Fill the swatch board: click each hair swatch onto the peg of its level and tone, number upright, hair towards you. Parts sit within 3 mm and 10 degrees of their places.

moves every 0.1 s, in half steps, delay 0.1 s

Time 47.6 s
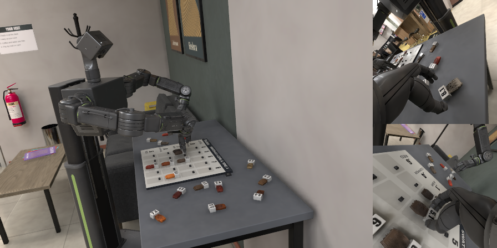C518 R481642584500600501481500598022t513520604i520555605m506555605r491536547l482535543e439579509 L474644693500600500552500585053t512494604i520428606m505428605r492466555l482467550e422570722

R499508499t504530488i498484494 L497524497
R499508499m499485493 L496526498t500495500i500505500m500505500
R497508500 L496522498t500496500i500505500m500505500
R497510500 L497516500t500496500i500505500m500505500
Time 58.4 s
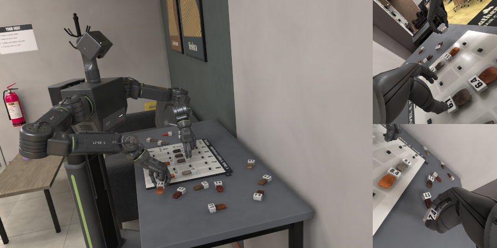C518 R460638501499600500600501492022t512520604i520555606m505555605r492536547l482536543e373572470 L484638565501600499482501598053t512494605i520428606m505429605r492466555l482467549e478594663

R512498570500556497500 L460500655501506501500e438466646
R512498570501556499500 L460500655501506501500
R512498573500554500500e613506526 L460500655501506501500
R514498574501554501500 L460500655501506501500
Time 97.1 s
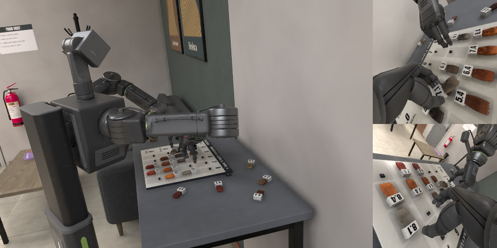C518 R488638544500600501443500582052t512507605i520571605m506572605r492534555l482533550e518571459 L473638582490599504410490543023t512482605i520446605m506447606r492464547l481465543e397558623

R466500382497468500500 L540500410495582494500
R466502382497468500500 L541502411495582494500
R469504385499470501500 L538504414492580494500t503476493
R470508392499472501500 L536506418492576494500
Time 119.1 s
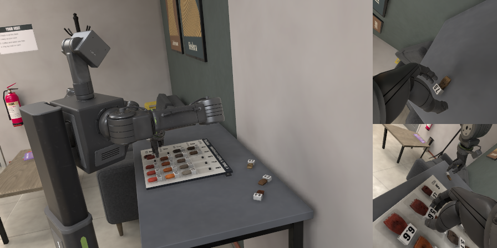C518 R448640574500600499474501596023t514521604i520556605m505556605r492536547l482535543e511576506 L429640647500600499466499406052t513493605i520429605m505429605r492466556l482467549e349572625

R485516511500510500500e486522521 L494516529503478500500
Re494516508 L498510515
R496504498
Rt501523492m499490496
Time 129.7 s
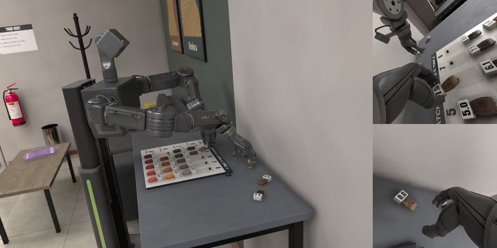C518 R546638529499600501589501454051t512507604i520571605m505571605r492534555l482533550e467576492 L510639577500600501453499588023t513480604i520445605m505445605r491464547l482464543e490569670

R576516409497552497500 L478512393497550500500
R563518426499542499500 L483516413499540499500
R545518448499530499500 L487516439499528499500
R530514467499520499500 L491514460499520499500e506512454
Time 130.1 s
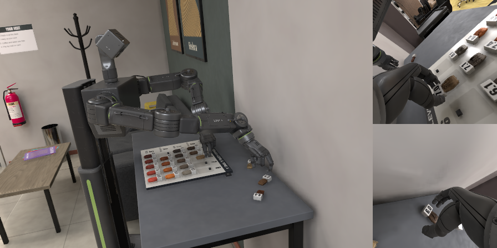C518 R559641514499600501572501430051t512507604i520571605m505571605r492534555l482533550e472580501 L507641559500600501480499598023t513480604i520445605m505445605r491464547l482464543e495569652

R513510485 L494508478e504508475
Le502504487
R500500500499502499500
hold
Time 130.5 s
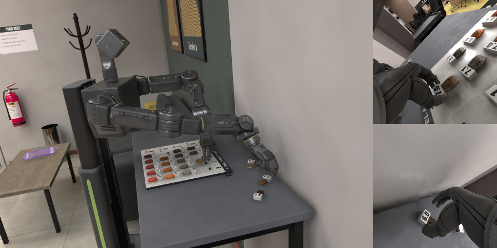C518 R562643510499600500567501426051t512507604i520571605m505571605r492534555l482533550e475582506 L506643555500600500487500599023t513480604i520445605m505445605r491464547l482464543e496570647

hold
R497498503
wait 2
L496500504
L497500506
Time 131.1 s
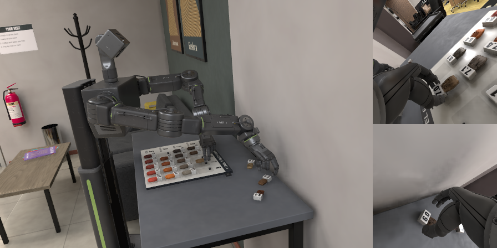C518 R562643511500600500567500426051t512507604i520571605m505571605r492534555l482533550e475582507 L506643555500600500486500599023t513480604i520445605m505445605r491464547l482464543e496570647

hold
hold
hold
R497506503t500504500i500496500m500498500 L496500501500498500500t501473491i498514495m500512495
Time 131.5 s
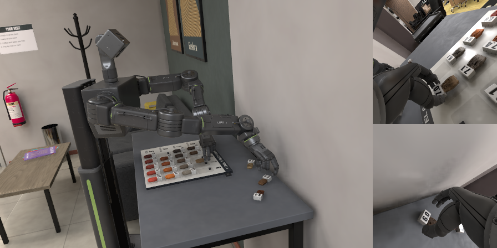C518 R562643511500600500567500426051t512507604i520571605m505571605r492534555l482533550e475582507 L506643556500600500486500599023t513480604i520445605m505445605r491464547l482464543e496570647

R497516503t500506500i500494500m500495500 L494502500500496500500t502469488i498516494m500513494
R497524503t500506500 L493504501m500514494
R497526503t500505500i500495500m500495500 L493504501500496500500
R497522503t500504500i500495500m500495500 L496506501t504469488
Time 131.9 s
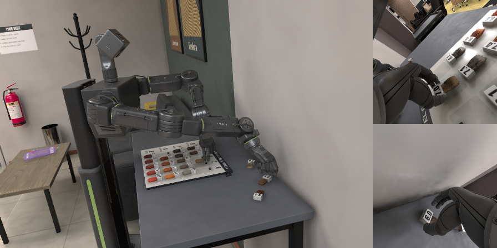C518 R563646511499600500567500426041t513512604i520566605m505567605r492534555l482533550e475583508 L506643556500600500485500599022t512480604i520446605m506445605r491464547l482464543e496570647

R497516503t500504500 L499510501
R497510503t500504500i500496500m500496500 L499514501
Ri500496500m500496500 L499518501
Rt500504500i500496500m500496500 L496522501
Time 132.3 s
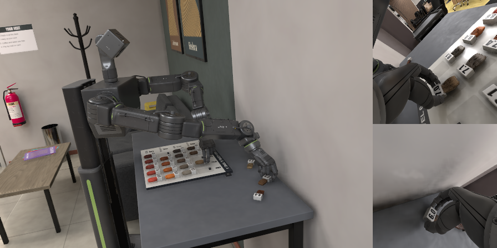C518 R563649511499600500567500426032t513517604i520560605m505562605r492534555l482533550e475585509 L506645556500600500484500599022t512480604i520446605m506445605r491464547l482464543e496572647

Ri500496500m500496500 L496526501
Rt500504500i500496500m500496500 L496532501
Rt500499500i500501500m500496500 L497536503
Ri500501500m501500500 L497534503
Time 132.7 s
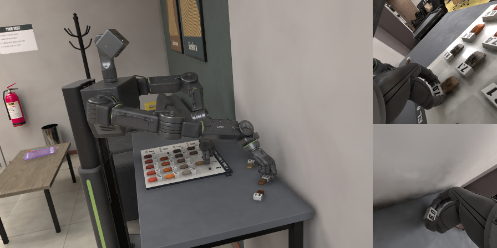C518 R562649511500600500567500426026t513519604i520557605m505558605r492534555l482533550e475585509 L505647556501600500484501599022t511481604i520447605m506446604r491464547l482464543e496573647

R500498497t501512498i499495499m500496499r500500499l500500499
R501490499t502525493i499489497m500491496r500500498l500500498 L498522504
R501478499t503531489i498485495m499486494r500500497l501500498 L498514504e500502497
R500462500t503528489i498485495m499485494l501500498 L498504504e500494500
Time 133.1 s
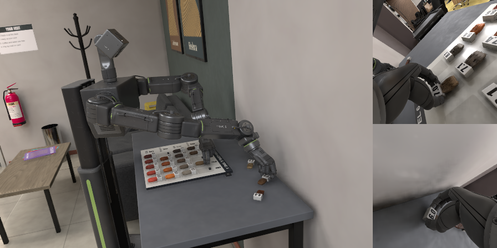C518 R562648511500600500567500426023t513521604i520557605m505557605r492534554l482533549e475585510 L505647555501600500484501599022t511481604i520447604m506446604r491464547l482464543e496574646

R499448499t503529489i498483495m499484494r500500498l501501498 L497498503
R497446500r500500498l500500498 L497494503
R497452500m500485494r500500498l500500498 L497494503
R496468501
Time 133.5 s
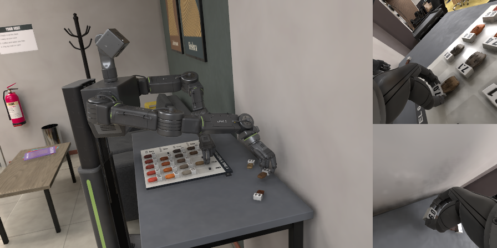C518 R563641511500600500567500425022t513521605i519556605m505556605r492533551l482533546e475581507 L505647556500600500484500599022t512481604i520447605m506446604r491464547l482464543e496572646

Rt502530488r500500498l500500498 L497496503
hold
hold
Rt503530488r500501498l500501499
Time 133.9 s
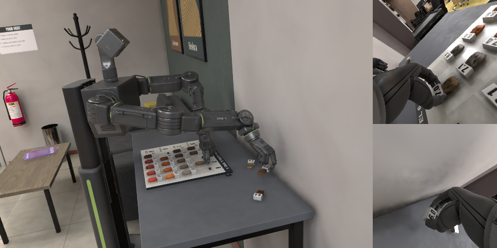C518 R563638511500600500567500426022t512521604i520555605m505556605r492533549l482533544e475579506 L506647556500600500484500599022t512480604i520446605m506445605r491464547l482464543e496572647

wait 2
R497498503
R496498504r499501499l500501499
hold
R496498504
hold
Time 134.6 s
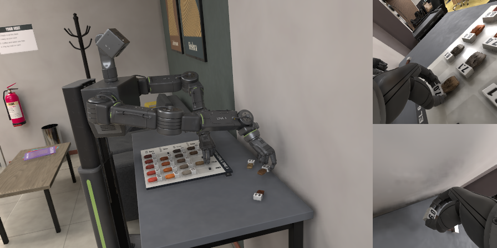C518 R562638511500600500567500426022t512521605i520555605m505556605r491535547l482535543e475579506 L506647556500600500484500599022t512480604i520446605m506445605r491464547l482464543e496572647

Lt504469488m498515493
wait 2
Rt503528489i498486495m499487494r500501500 L497500503t502483496i499508498m500508497
Rt503526490i499487495m499488495 L497502503t501500500i500501500m501500500
Rt503525491i499487496 Lt500501500i500499500m501499500
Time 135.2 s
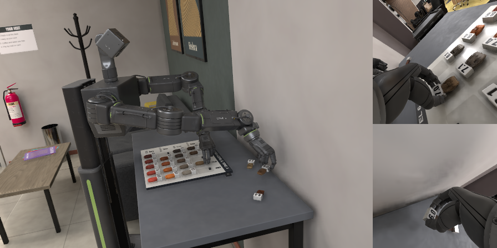C518 R562638511500600500567500426022t512521604i519556605m505556605r491535547l482535543e475579506 L505647556500600500484500599023t512481604i521446605m505445605r491464547l482464543e496572647

R496498504t502524492i499488496m500489496 L497500503t500501500i500498500m500498500
R485498513501504499500 L497490503t500501500i500498500m500498500
R470496527501508499500t502523492e499492490 L498476504t500502500i500498500m500498500
R453496546499512499500e496480487 L502466517500496500500t500507500i500491500m500491500r500502502l500502502
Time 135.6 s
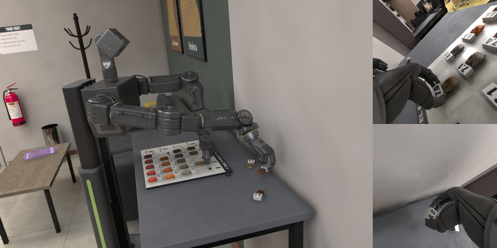C518 R561638512500600500566500425022t513521604i520556605m505556605r491536547l482535543e475579505 L505646556500600500484500599028t512483605i521443605m506442605r491464547l482464543e496572647

R436496564500516500500e503466494 L507462537500492500500t501511500i499486500m500487500r500501503l500501503
R417498584500522500500e504446504 L517466566500488500500r500502506l501502504e489470559
R402498597501526501500 L524474592500484500500t501505500r500500504l500501502
R392500607500528503500 L533480619500478500500r500500502l500500501
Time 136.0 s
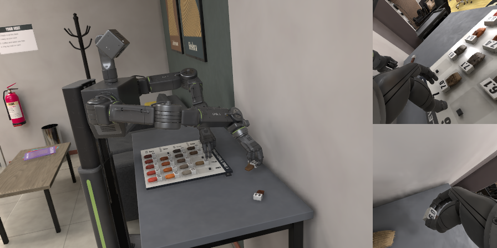C518 R551638523501600500558500419022t513521604i520556605m505556605r491536547l482535543e474574503 L508640563500600500479500598050t512493605i520430605m506430605r491466551l482466547e495568653

R386500609500530503500e520406566 L539486641500474500500r500500502l500500501
R384498611500530503500e521396592 L542492653501472501500
R383498606499532501500e517410601 L542496659501472501500
R385498605497532503500t502522493i499489497m500490496e512428608 L544498658500470500500r500500502l500500501
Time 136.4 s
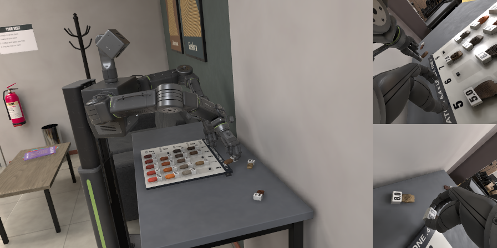C518 R533638542501600501544500410022t513521604i520556605m505556605r491536547l482535543e477560511 L515638586500600500465500594052t513493605i520429605m506429605r491466554l482467548e490566672

R386500604498532504500e508446612 L544500658500470500500l500500501
R392504601500530503500e503460608 L543498648500472500500
R399510594500528503500e500476600 L539500638503474500500l501500501
R413514579500524503500e500492586 L533498616503478500500
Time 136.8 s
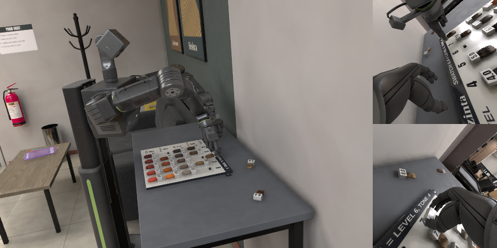C518 R515638560501600500528500404022t513521604i520556605m506556605r491536547l482535543e478549529 L522638612500600499450501586052t513493605i520429605m506429605r491466555l481467549e478566690

R429516565500520503500e500502571 L527500595503482500500
R448516547501514501500e500508551 L518498567501486499500
R466514531e501512534 L512500543l500501501
R479510516500504500500e501508518 L505498523
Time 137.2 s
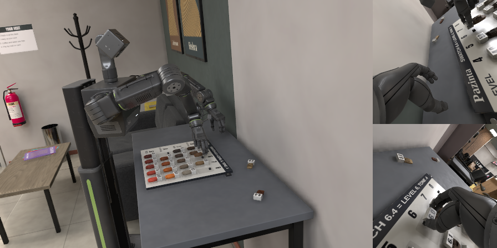C518 R504641570500600500517500401022t513521604i520556605m506556605r491536547l482535543e478548541 L527638628500600500441500581052t513493605i520429605m506429605r491466555l482467549e469566698

L502498509500498500500
hold
hold
hold
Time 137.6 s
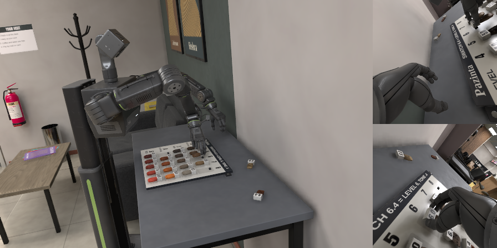C518 R502642572500600500516500401022t513521604i520556605m506556605r491536547l482535543e478549544 L528638630500600500440500580052t513493605i520429605m506429605r491466555l482468550e468567700

hold
hold
R499498496 L496498496
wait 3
L497498497
hold
hold
R497502497t504528489i497485494m499486494
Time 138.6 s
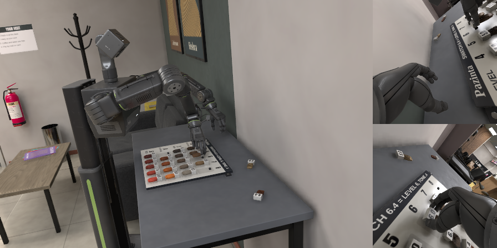C518 R503642572500600500516500401022t513521604i520556605m506556605r491536547l482535543e478549543 L528638629500600500440500580052t513493605i520429605m506429605r491466555l482468550e468567700

R497504497501502501500t504529488i497484494
R497506497t504530488
R497506497
R497510497
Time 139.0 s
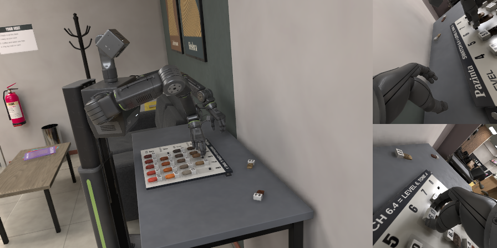C518 R502643571500600500515500401022t513521604i519556605m506556605r491536547l482535543e478549543 L528638629500600500440500580052t513493605i520429605m506429605r491466555l482468550e468567700

R497512497
R497514500
R499516499
R499522499e506524500
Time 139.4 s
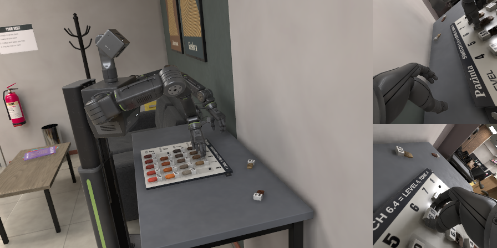C518 R502645571499600500515500401022t513521604i519556605m506556605r491536547l482535543e479551543 L528638629500600500440500580052t513493605i520429605m506429605r491466555l482468550e468567700

R497526497e507530496
R497530497e507532499
R497534497501500499500e507534502
R497534500e506530503
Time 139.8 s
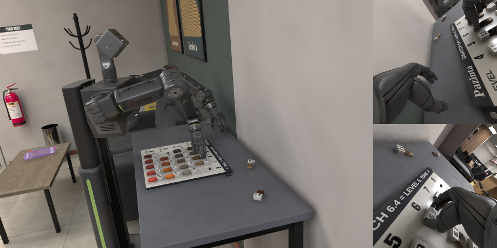C518 R503647571500600500515500401022t513521604i519555605m505555604r491536547l482535543e479554543 L527638629500600500440500580052t513493605i520429605m506429605r491466555l482468550e468566700

R497530500
R497520500t503531488i499486496
R497512500
R497504500e498496507
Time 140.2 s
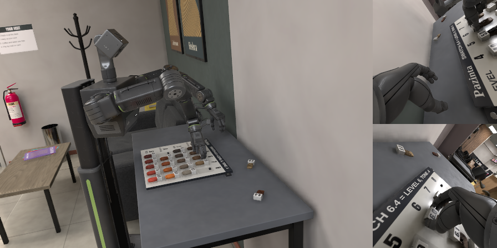C518 R503647571501600500515500401022t513520604i519554604m505555603r491536547l482535543e480555542 L527638629500600500440500580052t513493605i520429605m506429605r491466555l482468550e469567699

R497496500
R497494500
R497492500
hold
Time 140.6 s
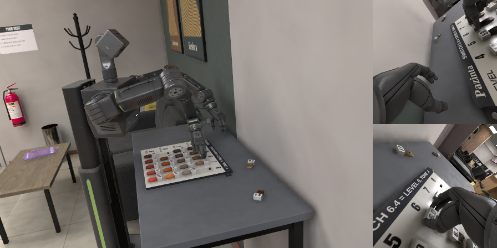C518 R503647571500600500515500401022t513520604i519555605m505555604r491536547l482535543e479553543 L528638629500600500440500580052t513493605i520429605m506429605r491466555l482468550e468567699

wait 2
R497498500500500500500t501516496i499492498m499493498
Rt500499500i500499500m500499500
Ri500501500m500501500
Rt500499500i500502500m500501500
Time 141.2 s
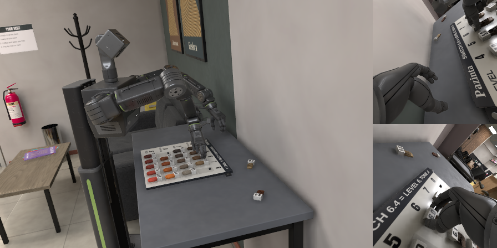C518 R502646571500600500515500401025t513519605i520556605m505556605r491536547l482535543e479553543 L528638629500600500440500580052t513493605i520429605m506429605r491466555l482468550e468567700

R497488500t500499500i500502500m500502500
R499476496t500498500i500502500m500502500e494478500
R505466482500496500500t500493500i500508500m500509500r500500502l500499503e494472484
R513464464500490500500t500488500i500513500m500514500r500499503e493470466 L497498494
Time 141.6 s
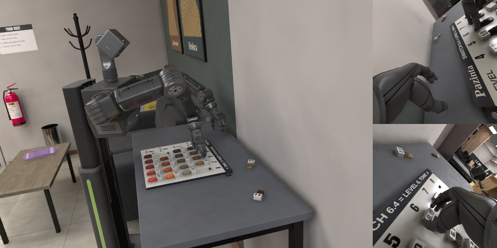C518 R503644571500600500515500401029t513517605i520559606m505559605r491536547l482535543e479551543 L528638629500600500440500580052t513493605i520429605m506429605r491466555l482468550e468567700

R525468439500484500500t500490500m500511500r500498506l501498505e496478439 L502498482500498500500
R538474417500478500500l500500503e492474429 L509498462500494500500
R550480392500470500500r500500503l500500503e487472414 L518500437501488499500
R558486374500464500500r500500502l500500501e482480397 L527500416501484499500
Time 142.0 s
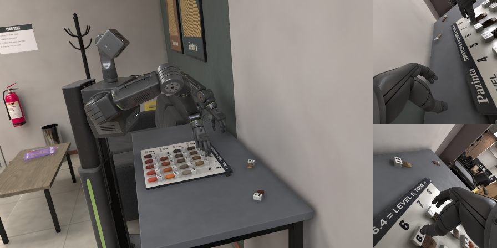C518 R507639561500600500525500403052t513507605i520571606m505571605r492534553l482534547e478546534 L529638626500600500438500579052t513493605i520429605m506429605r491466555l482468550e470566698

R563492361500460500500r500500502l500500501e477492383 L536498391501480499500
R566496356499458499500e472512371 L541498370500476500500
R566498353499458499500t500501500l500500501 L545498356500474500500
R566500353499458499500r500500501e458532371 L548498351499472499500
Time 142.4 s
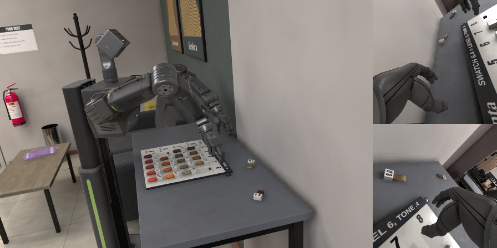C518 R519638539499600501547501412052t513506605i520571606m505571605r492534555l481534549e474544516 L535638608499600501430499571052t513493605i520429605m506429605r491466555l482468550e481565686

R566500356499458499500e448554366 L548498351499472499500
R566500356500458497500e441574367 L548498351499472499500
R566500353500460497500e436586380 L548500351500472497500
R568502352499460499500e441592402 L548500351500472497500
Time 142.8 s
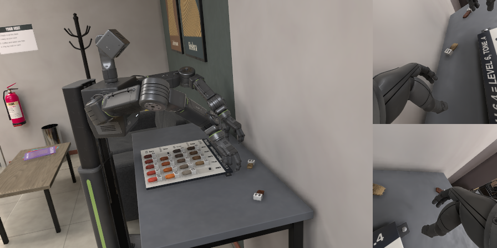C518 R530638515499600501567501426052t513507605i520571606m505571605r492534555l481534549e466551494 L544638583499600501419499559052t513493605i520429605m506429605r491466555l482468550e493567664

R562506357499462499500 L545506359500474497500
R557510367497464497500 L541510370499476499500
R548514389499470496500 L533516391499478499500
R541518411499476496500 L527518413497482497500
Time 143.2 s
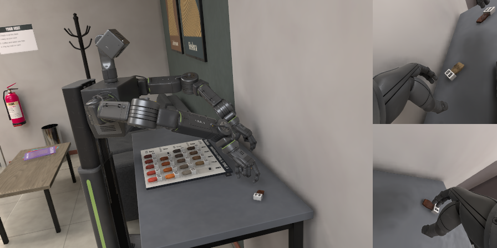C518 R541639492499600500582501442052t513507605i520571606m505571605r492534555l481534549e457563480 L552640560499600501411499546052t513493605i520429605m506429605r491466555l482468550e496572637

R531518439500482497500 L518518440500488497500
R519514461500488497500 L512516462500492497500
R509510481 L507510480
R505502493499498499500
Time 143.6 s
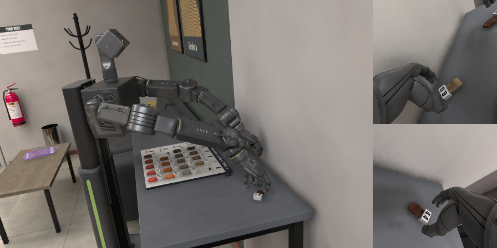C518 R546642481500600501587501451052t513507605i520571606m505571605r492534555l481534549e456568479 L555643549499600501408499540052t513493605i520429605m506429605r491466555l482468550e494578620

R500500500
hold
hold
hold
R497498503
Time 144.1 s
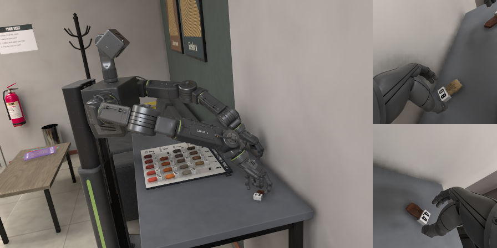C518 R546643480500600500587500451052t513507605i520571606m505571605r492534555l481534549e457569479 L555643548500600501408500539052t513493605i520429605m506429605r491466555l482468550e493579618

R498498507 L497498508
hold
hold
hold
hold
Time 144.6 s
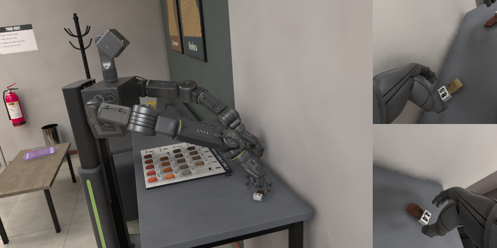C518 R547643481500600500587500451052t513507605i520571606m505571605r492534555l481534549e457569480 L555643549500600501408500539052t513493605i520429605m506429605r491466555l482468550e493579619

R497508503t500501500i500499500m500498500l501499501 L497506503t500499500i500501500m499502500
R497516503t500505500i500496500m500495500 L497516503t500496500i500505500m499505500
R497526503 L497524503e493532493
R498528504t499505500i500496500m500495500 L497526503t500496500i500505500m500505500e492534494
R498524504t499504500i500495500m500495500 L497522503t500496500i500505500m500505500e492532494
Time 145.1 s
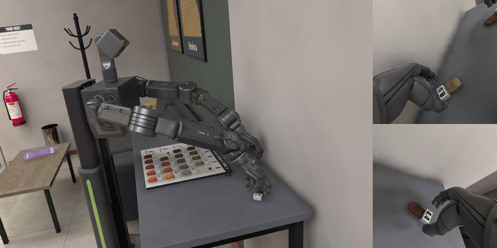C518 R546645481500600500587500451045t513510605i520569606m505568605r492534556l482533550e457570480 L555646549500600501408500539046t513491605i520432605m505433605r491466555l482468550e493581619

R498518504t500504500i500495500m500495500 L496518504t500496500i500505500m500505500e493524495
Rt500504500i500495500m500495500 Lt500496500i500505500m500505500
Rt500504500i500495500m500495500 Lt500496500i500505500m500505500
Rt500504500i500494500m500495500 Lt500495500i500505500m500505500
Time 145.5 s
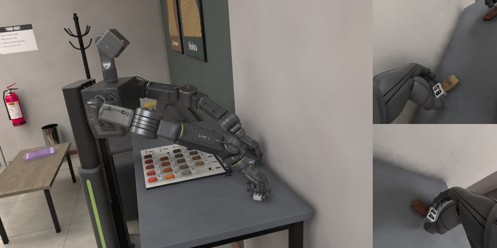C518 R547649481500600500587500451035t513515605i520563606m505562605r492534556l482533550e458572481 L555649549500600501408499539036t513486605i520438605m505438605r491466555l482468550e492585619

Rt500505500i500494500m500495500 Lt500495500i500505500m500505500
Rt500505500i500494500m500495500 Lt500495500i500505500m500505500
Rt500502500i500494500m500495500 Lt500495500i500506500m500505500
Rt500505499i500497499m500498499 Lt500495499i500502499m500502499
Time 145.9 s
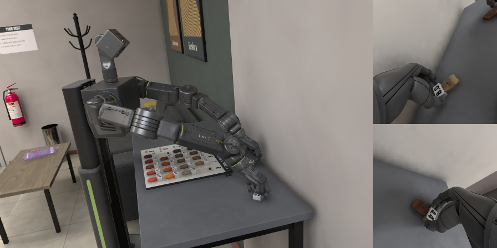C518 R547649481500600500587500451026t513518605i520557606m505557605r492534556l482533550e458572481 L555649549500600501408500539026t513482605i520443606m505444605r491466555l482468550e492585619

Rt501515497i499494498m500495498r500500498l500500498 L497496503t501486497i499505498m500505498r500500498l501499498
R497488503t502524493i499491497m499492496 L497488503t502478493i499509497m500508496
R497476503t503524492i499490497m499491496r500500497l501500498 L497476503t502477493i499511497m500510496r500500497e501498504
R497458503t503524492i499487496m499488495l501500498e497478497 L497458503t502477492i499513496m500512495l500500498e504496507
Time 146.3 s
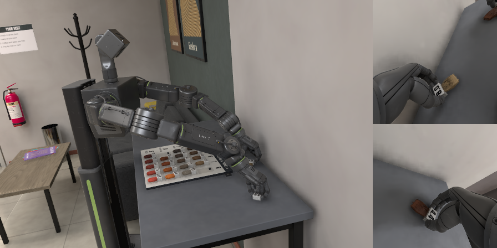C518 R547649481500600500587500451023t512520605i520556605m505556605r492534554l482533549e458572481 L555649549500600501408500539023t513480605i520444605m505445605r491466554l482467549e492585619

R499446501r500500498e496472496 L497448503t501478493i498513496r500500498e504494510
R497446503t502523493r500500498l500500498e494472497 L497446503m499512495r500500498l500500498e504490507
R497452503r500500498l500500498 L497456503t502477493r500500498l501500498
R497468503 L498470504
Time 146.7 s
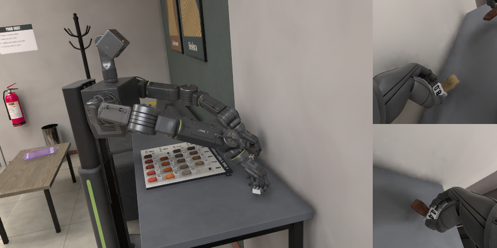C518 R547642481500600500587500451022t513520605i521556606m505555605r492534552l483533547e457568480 L555642549500600501408500539023t513480604i520445605m506445605r492466552l482467547e493583621

Rr500500498l500501498 Lr500500498l500499498
hold
hold
Rr500501498l500501499 Lr500499498l500499498
